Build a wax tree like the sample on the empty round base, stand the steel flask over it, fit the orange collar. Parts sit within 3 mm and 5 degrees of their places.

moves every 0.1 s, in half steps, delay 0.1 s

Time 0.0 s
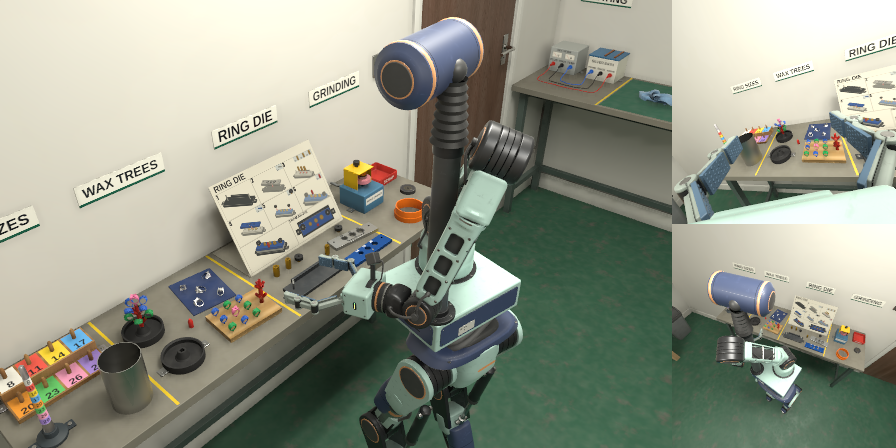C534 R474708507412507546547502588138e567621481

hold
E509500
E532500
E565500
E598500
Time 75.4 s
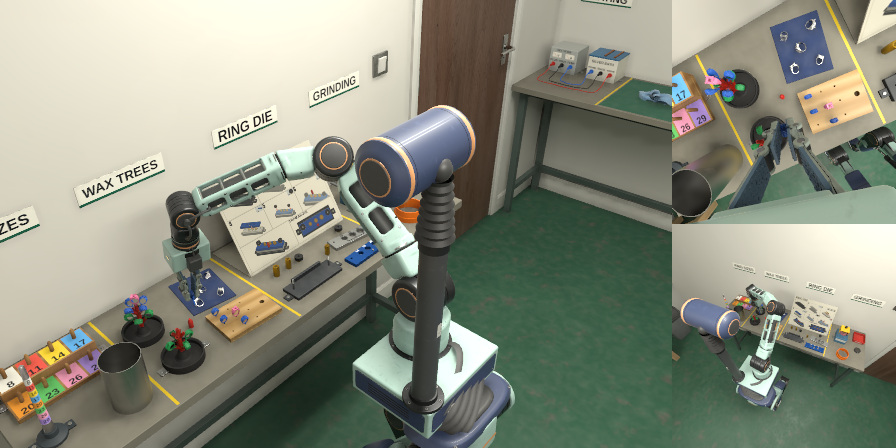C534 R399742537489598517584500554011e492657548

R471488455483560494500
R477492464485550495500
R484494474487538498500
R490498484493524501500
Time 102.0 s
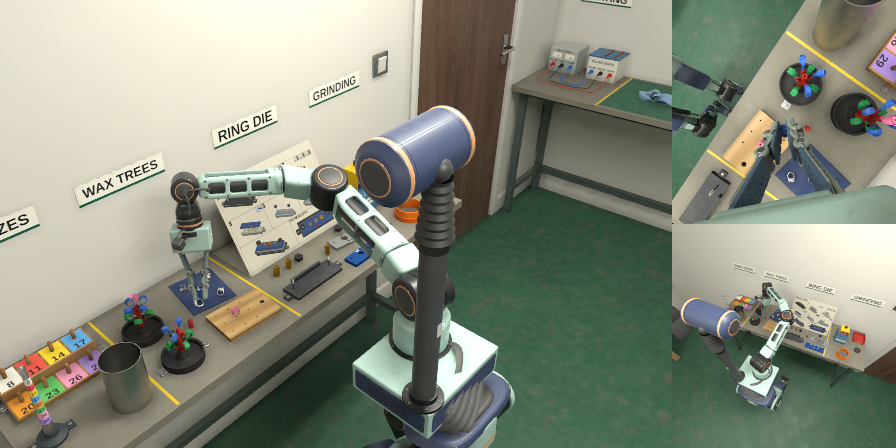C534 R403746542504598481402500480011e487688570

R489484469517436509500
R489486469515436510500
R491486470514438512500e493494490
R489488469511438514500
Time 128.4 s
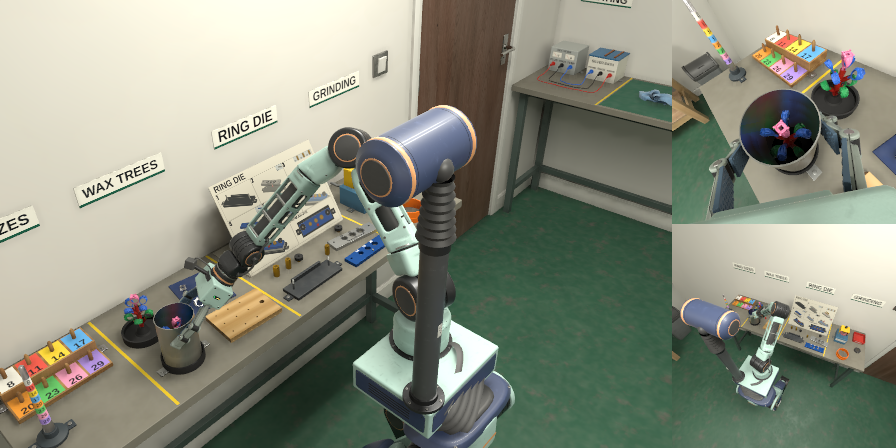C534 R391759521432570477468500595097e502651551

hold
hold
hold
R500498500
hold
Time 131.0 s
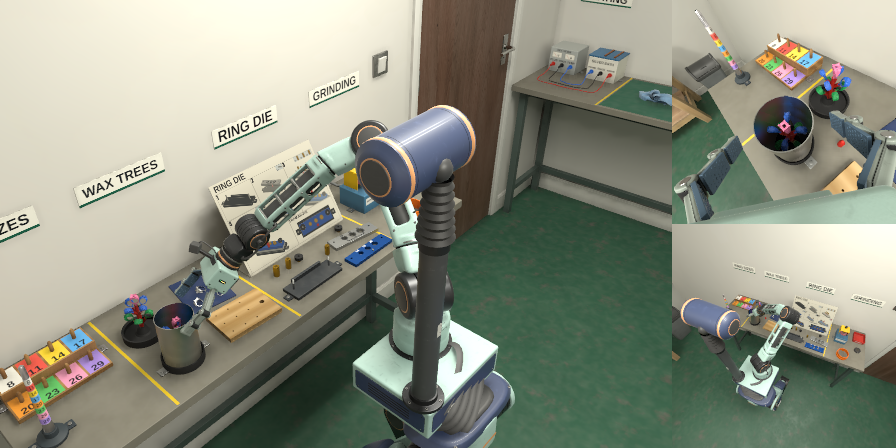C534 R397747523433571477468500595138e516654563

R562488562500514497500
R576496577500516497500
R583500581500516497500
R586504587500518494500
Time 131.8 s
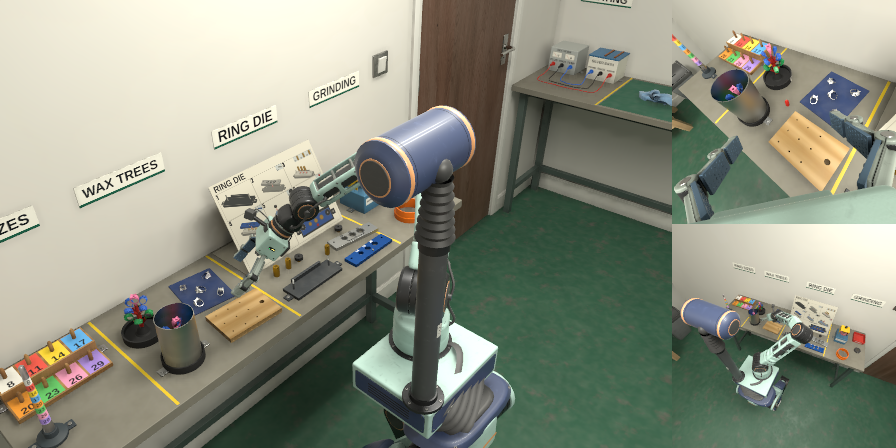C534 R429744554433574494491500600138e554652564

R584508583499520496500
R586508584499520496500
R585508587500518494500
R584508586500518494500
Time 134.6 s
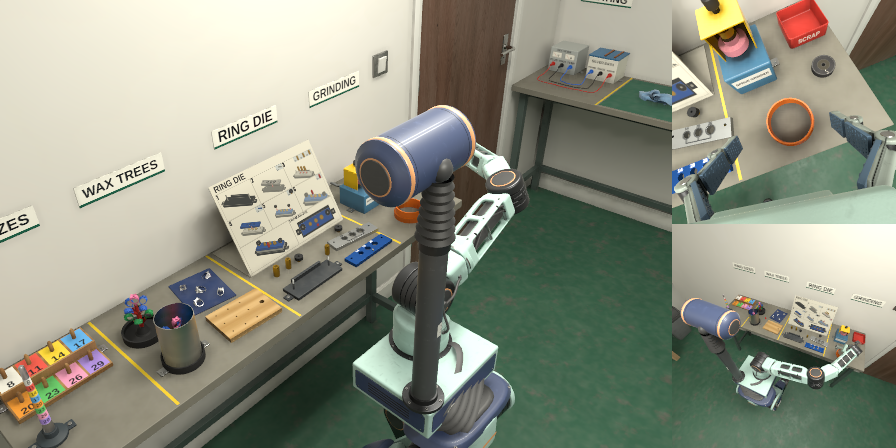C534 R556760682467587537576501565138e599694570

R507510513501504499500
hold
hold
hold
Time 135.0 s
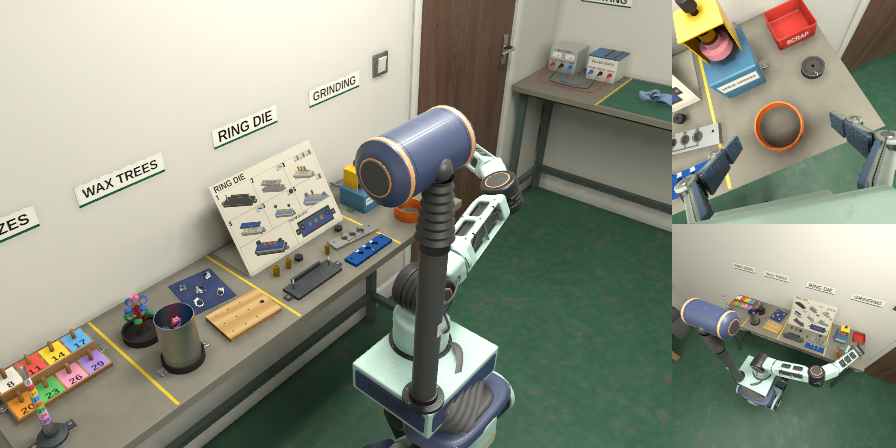C534 R559763685468587539578501563138e597696572

hold
R501500501
hold
hold
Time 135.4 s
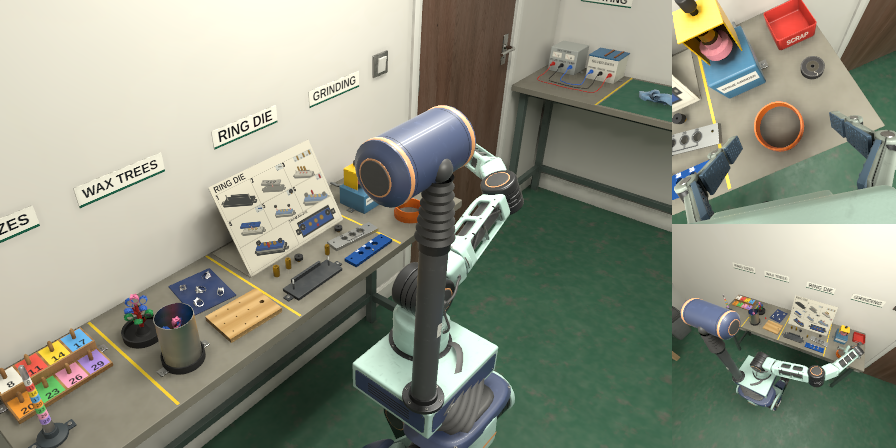C534 R559762685469587539578500563138e597696572

hold
R487518501
R476536501
R473550504
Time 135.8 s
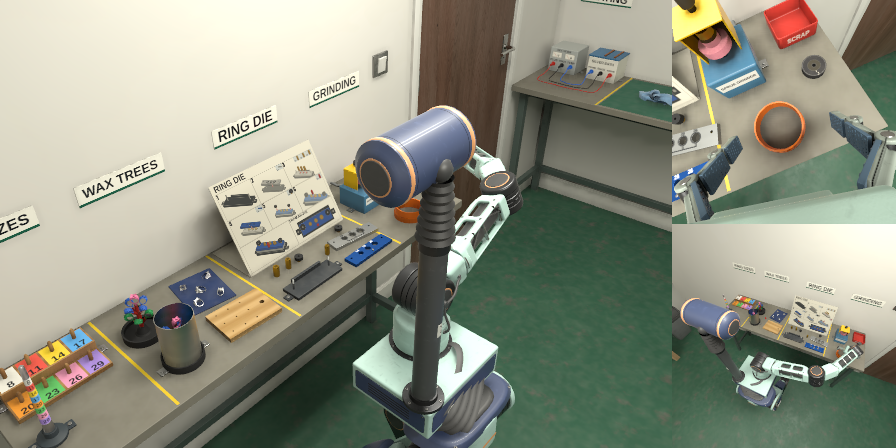C534 R557765686469587539578500563138e597696572

R479556504
R486558505
R493548507
R497534506
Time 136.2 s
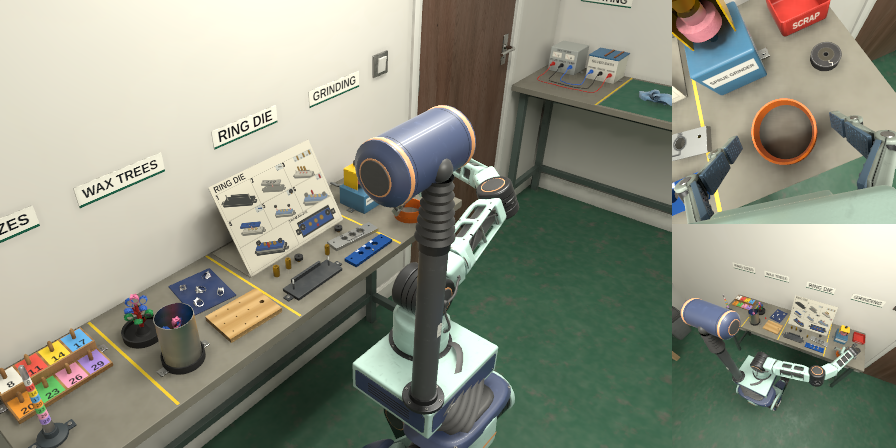C534 R553777687468587539578500563138e596701575

R499520501
R500510500
hold
hold
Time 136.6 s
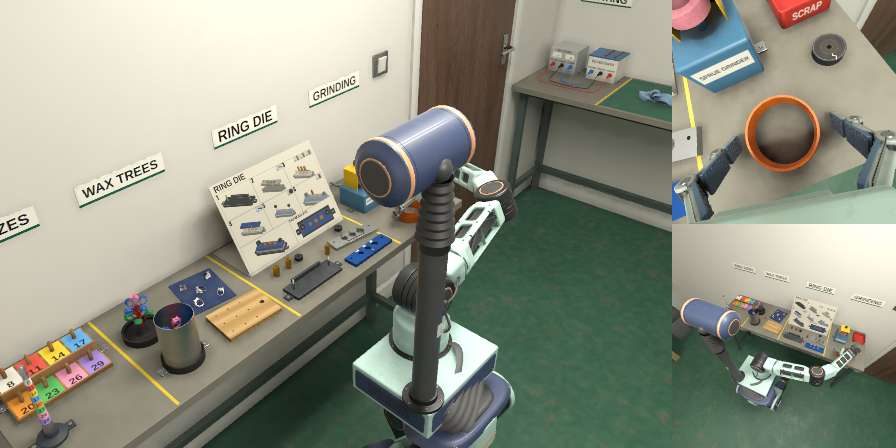C534 R553781687469587539578500563138e595704576

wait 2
R500500500500500500460
R500500500500500500460
R500500500500500500460
R500500500500500500464
hold
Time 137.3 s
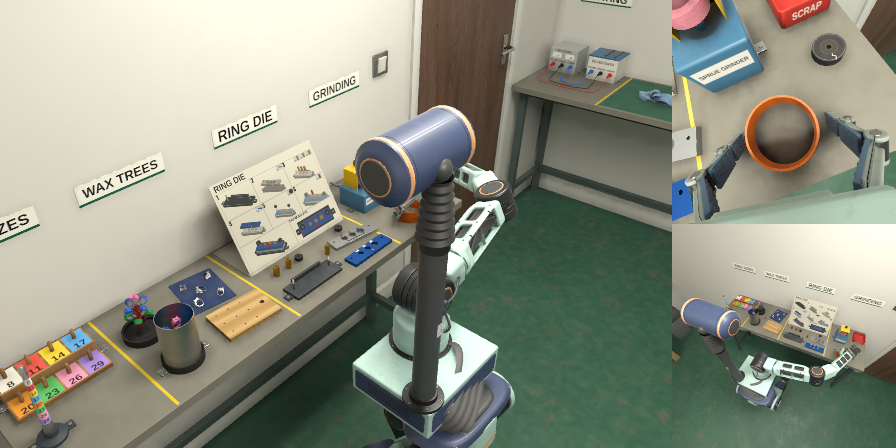C534 R553781687469587539578500563122e595704576

hold
hold
hold
R494492497
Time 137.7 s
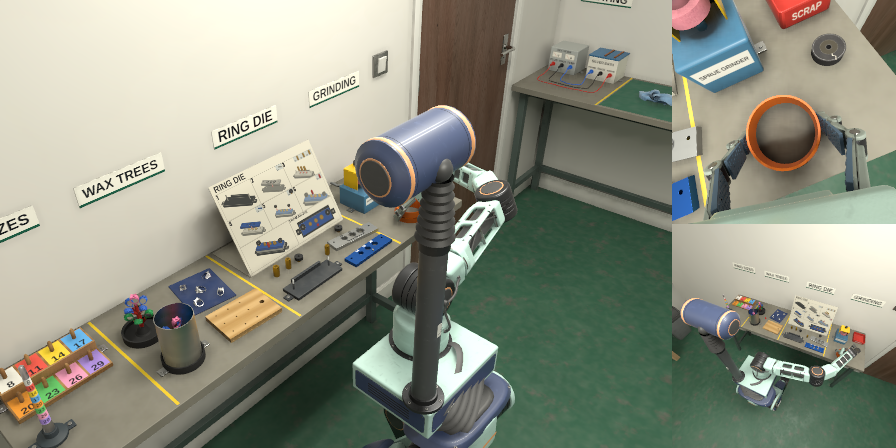C534 R553781687469587539578500563105e595704576

R486476488
R471462470500496500500
R448460445500494500500
R430464429500492500500
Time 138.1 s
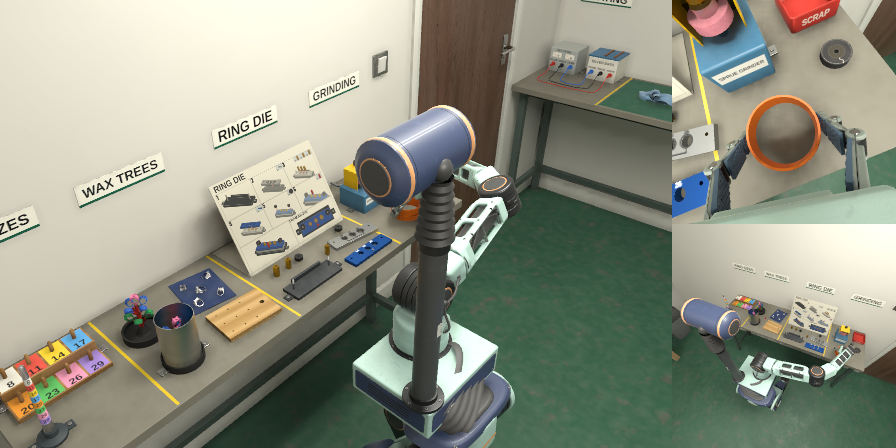C534 R548775682468587539577500564105e596700574

R423466422500490500500
R420468419499490501500
R416470414499490501500
R417472416499490501500
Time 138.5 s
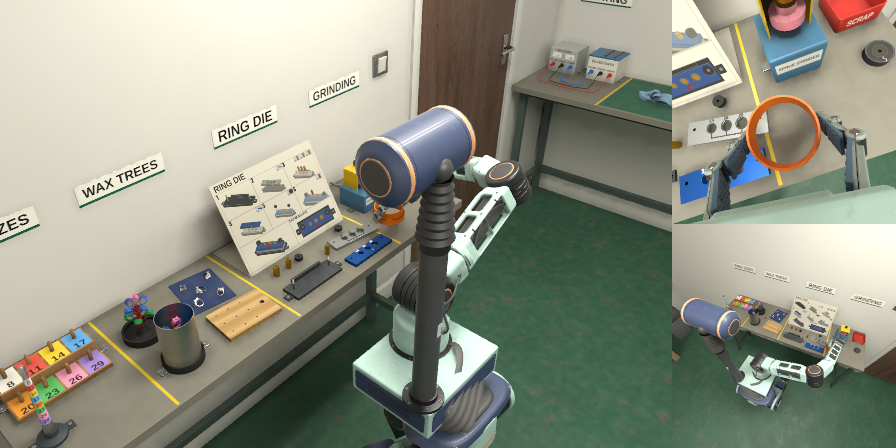C534 R531768665466586537573499568105e598686567

R416470414499490501500
R417470416497490500500
R419474417497490500500
R414474416499490501500
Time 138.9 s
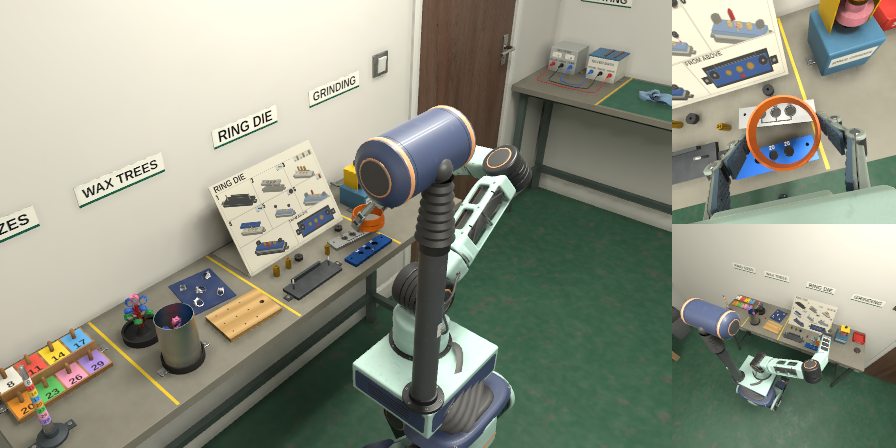C534 R513762646464587534568499573105e595673561

R416474417499490501500
R416474414499488501500
R417474416500490500500
R416476414500490500500
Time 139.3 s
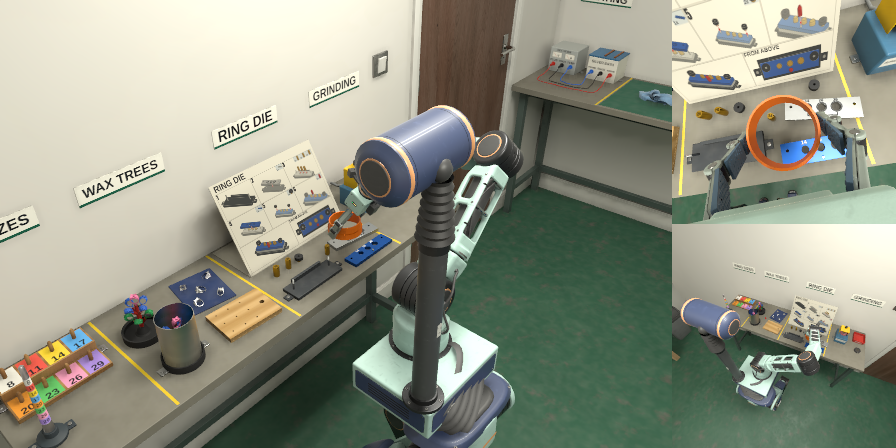C534 R495757627461587532563500578105e587661557

R416476414499490501500
R419476417499490501500
R417476416499490501500
R416478414499490501500
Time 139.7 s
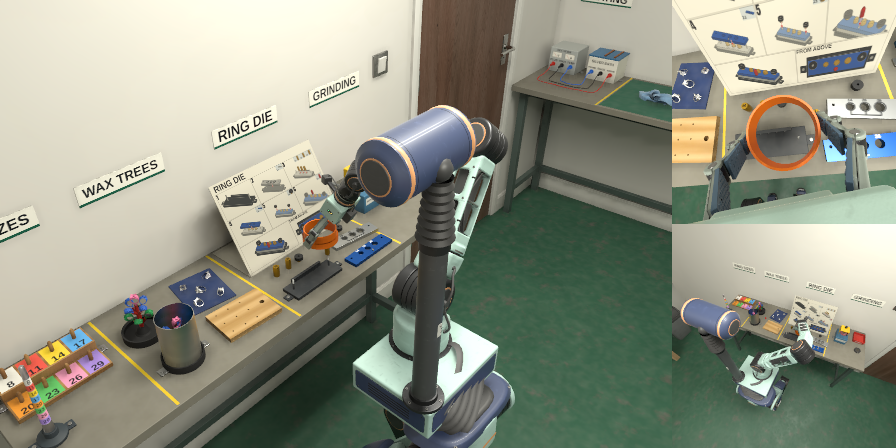C534 R477751608459587529557499582105e576651553

R417478413499490501500
R417478413500490500500
R419478414500490500500
R416478414499490501500
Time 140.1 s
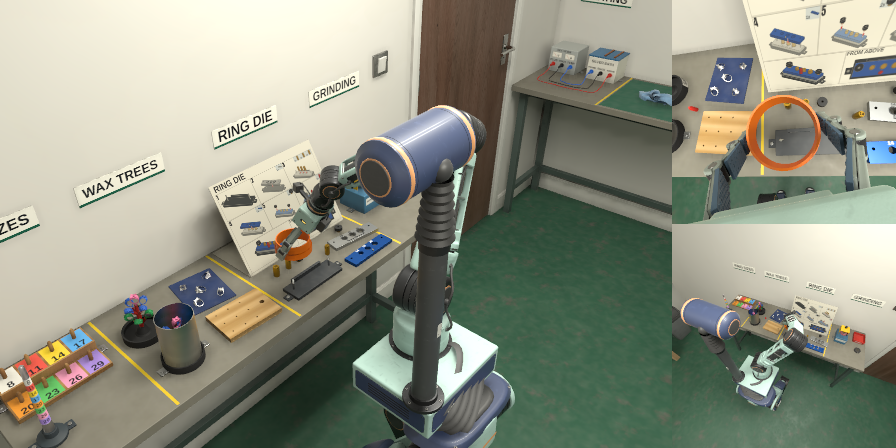C534 R458746589457587526551499586105e563643549

R419478414499490501500
R417480413499490501500
R417480413499490501500
R416480414499490501500
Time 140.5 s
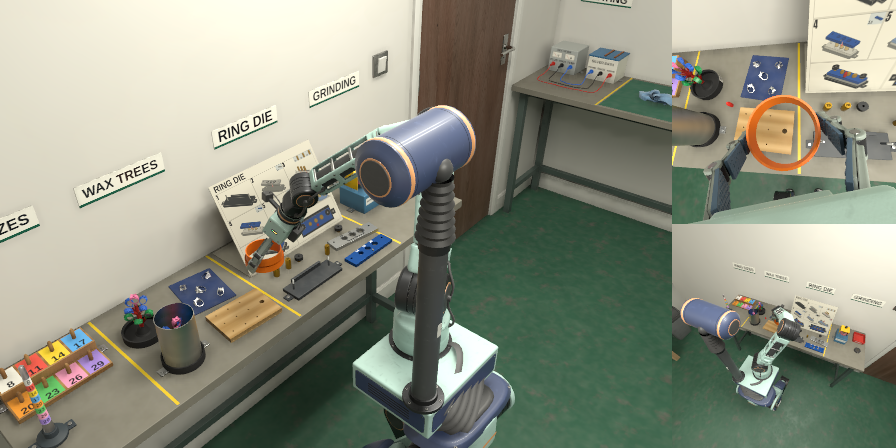C534 R440742571456587523545500589105e549638545

R416480414500490500500
R416482412500490500500
R417484410499490501500
R417484413499490501500
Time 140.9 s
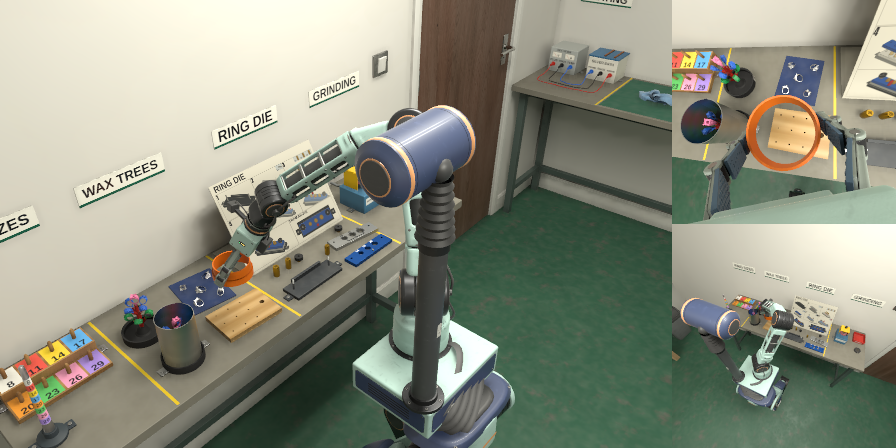C534 R422738552454587520539499592105e534637543

R420484416499490501500
R417486413499490501500
R419490412500490500500
R427494423501492501500
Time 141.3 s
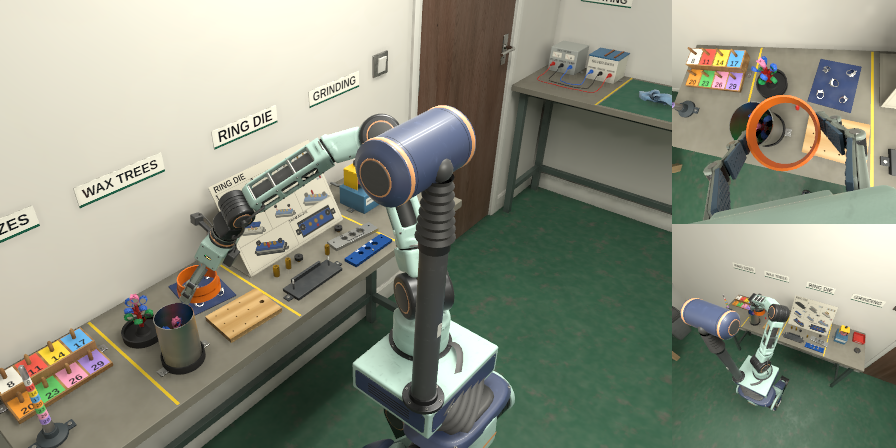C534 R404735533453587516532500595105e518640543

R445500442500494503500
R466504461
R478508477499496501500
R490504490
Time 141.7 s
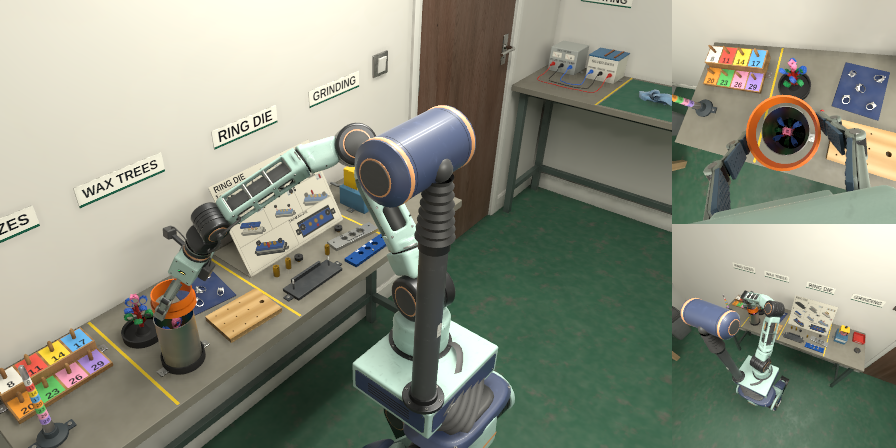C534 R393735521452587514529500596105e504645542

R497502497
hold
hold
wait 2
R501518504
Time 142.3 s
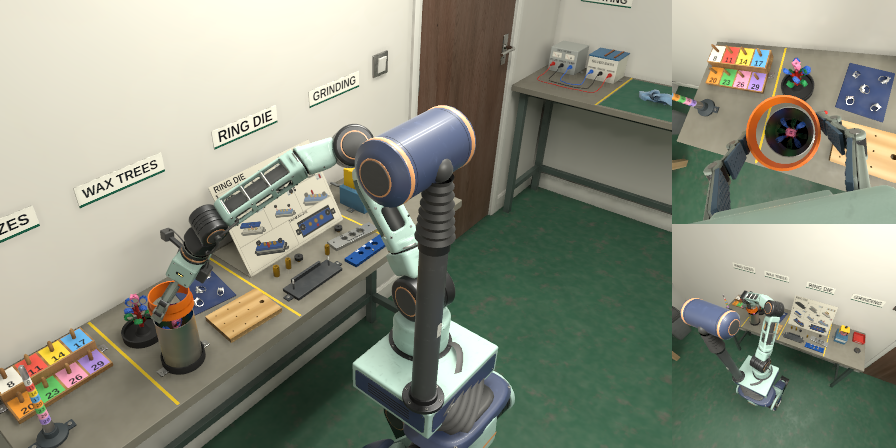C534 R392736521452587514528500596105e503646542

R500534508
R498534507
R500526503e490508507
R500524500e491508505
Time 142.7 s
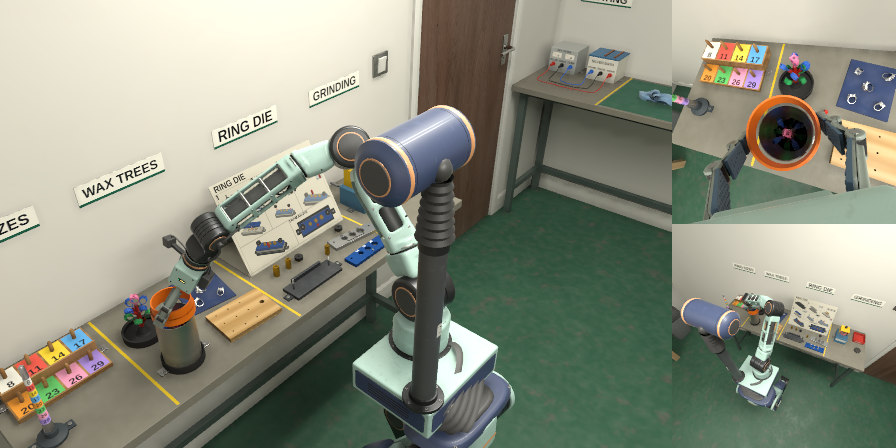C534 R392742522452587514528500596105e501647543

R500522500e491506503
R500516500501500501500e493504501
R501516501e493504501
Re494504500
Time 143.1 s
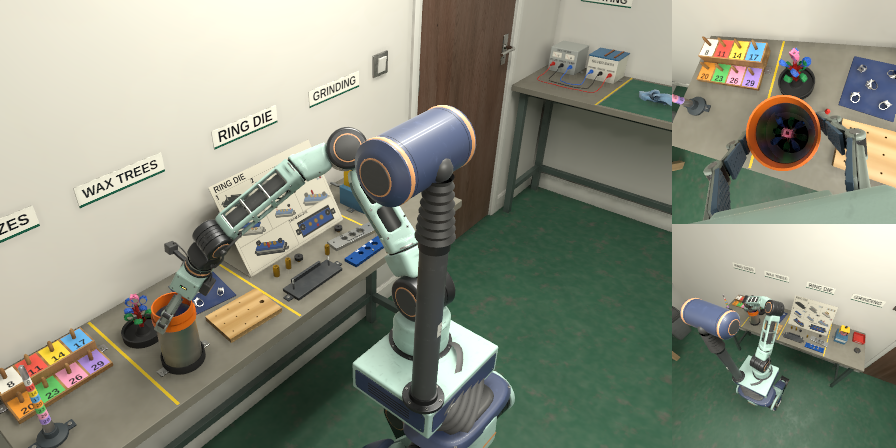C534 R392746522451586514528500596105e499648544

hold
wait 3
R501502501
R500504500
R500506500
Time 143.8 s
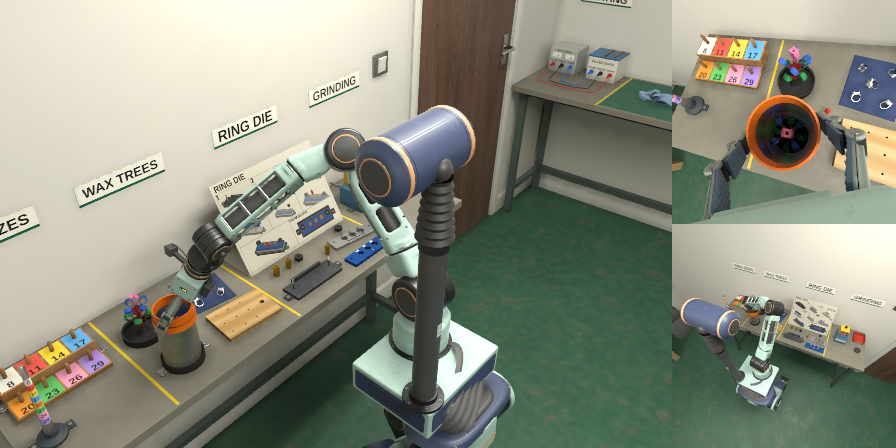C534 R392747522451586514528500596105e499649544

R500506500
R500506500
R500508500
R500500500
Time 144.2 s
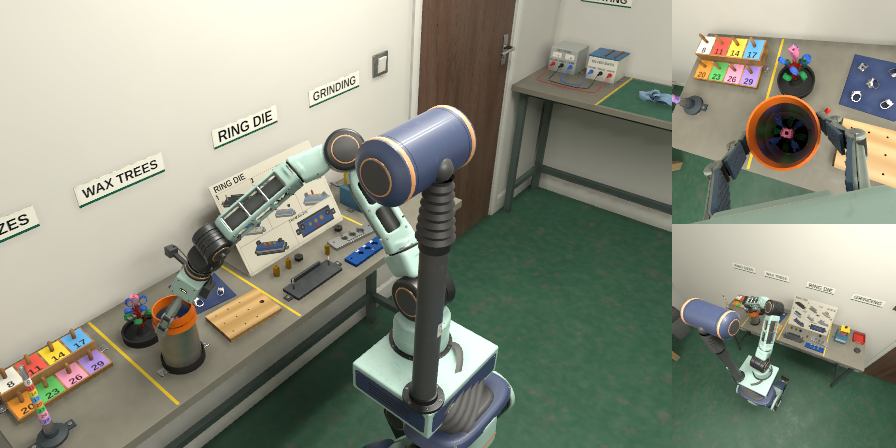C534 R392748522451586514528500596105e498649544

hold
hold
hold
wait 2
R500500500500500500533
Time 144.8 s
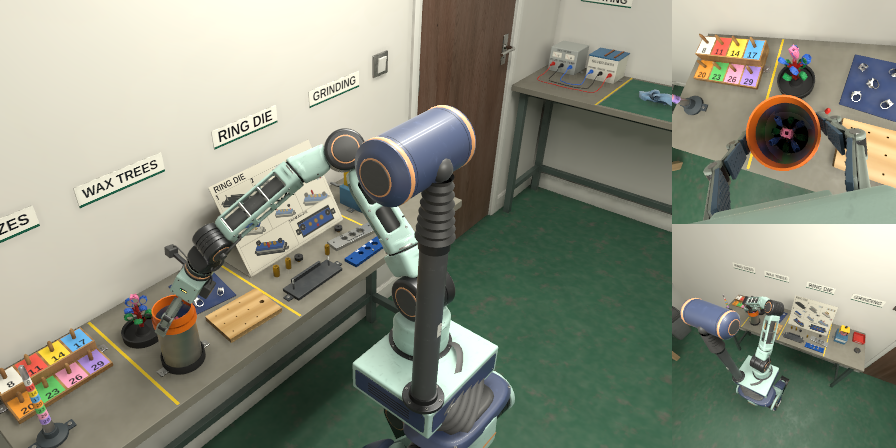C534 R392748522451586514528500596105e498649543

hold
hold
hold
hold
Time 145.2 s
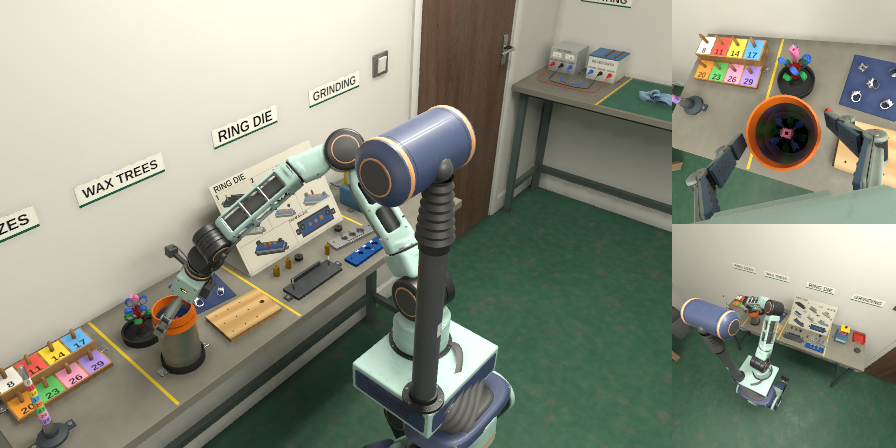C534 R392748522451586514528500596134e498649543

hold
R501492499
R509472497
R513452496
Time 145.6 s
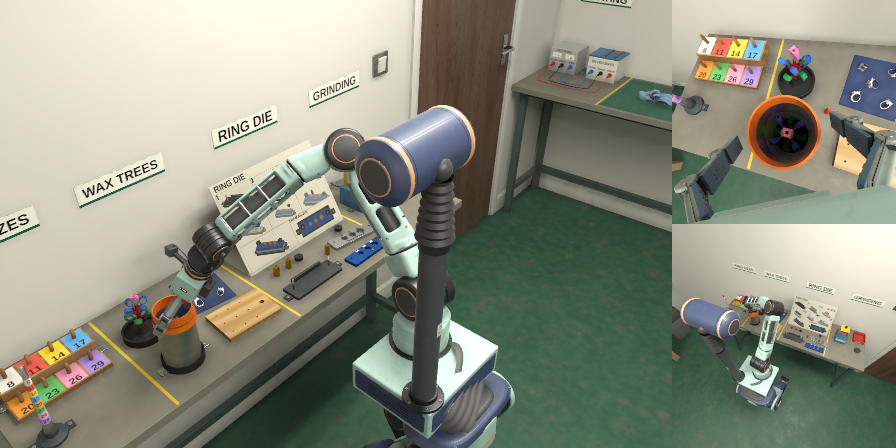C534 R392746522451586514528500596138e499649543

R516442496
R517438495
R517436495
R517434495
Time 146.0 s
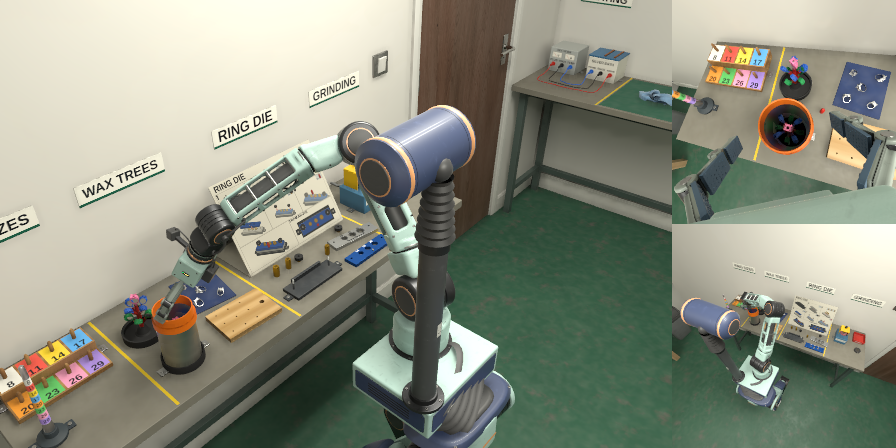C534 R396733521451586514528500596138e506644541

R517430495
R520430495
R520438495
R516448496
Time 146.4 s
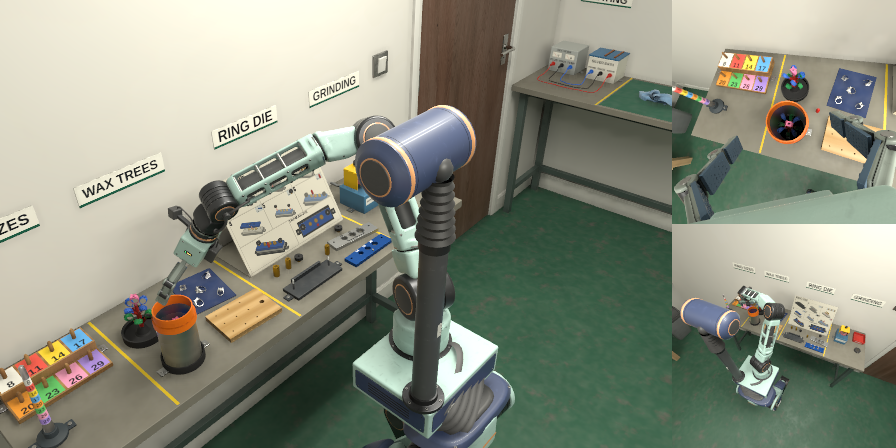C534 R400718519451586514528500596138e514639539

R510466496
R504484499
hold
R500498500
